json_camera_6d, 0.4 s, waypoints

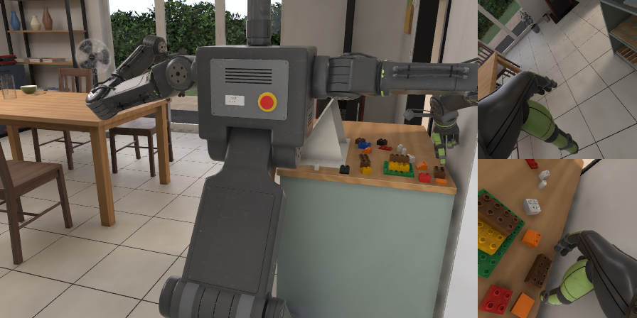R 665 -3 1273, 18 96 20, 40 -26 88, 74, tips 15 2 125, 24 91 125, 6 91 125, -10 40 66, -21 39 59. L -251 -248 1529, 0 95 31, -32 29 -90, 96, tips 15 12 123, 21 -106 124, 4 -106 125, -13 -107 122, -28 -104 102. Base. Camera 1265, 0 -95 -31
{"right": {"position": [0.665, -0.003, 1.273], "rotation": [-0.901, 0.077, 0.427, 0.396, -0.257, 0.882], "gripper": 0.074, "thumb": [0.015, 0.002, 0.125], "index": [0.024, 0.091, 0.125], "middle": [0.006, 0.091, 0.125], "ring": [-0.010, 0.040, 0.066], "little": [-0.021, 0.039, 0.059]}, "left": {"position": [-0.251, -0.248, 1.529], "rotation": [0.947, 0.095, -0.307, -0.321, 0.294, -0.900], "gripper": 0.096, "thumb": [0.015, 0.012, 0.123], "index": [0.021, -0.106, 0.124], "middle": [0.004, -0.106, 0.125], "ring": [-0.013, -0.107, 0.122], "little": [-0.028, -0.104, 0.102]}, "base": [0.000, 0.000, 0.000]}

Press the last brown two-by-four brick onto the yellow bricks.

{"right": {"position": [0.664, 0.036, 1.287], "rotation": [-0.897, 0.086, 0.433, 0.396, -0.280, 0.875], "gripper": 0.074, "thumb": [0.015, 0.002, 0.125], "index": [0.024, 0.091, 0.125], "middle": [0.006, 0.091, 0.126], "ring": [-0.010, 0.040, 0.066], "little": [-0.021, 0.039, 0.059]}, "left": {"position": [-0.251, -0.248, 1.529], "rotation": [0.947, 0.096, -0.307, -0.321, 0.294, -0.900], "gripper": 0.096, "thumb": [0.015, 0.012, 0.123], "index": [0.021, -0.106, 0.124], "middle": [0.004, -0.106, 0.125], "ring": [-0.013, -0.107, 0.122], "little": [-0.028, -0.104, 0.102]}, "base": [0.000, 0.000, 0.000]}
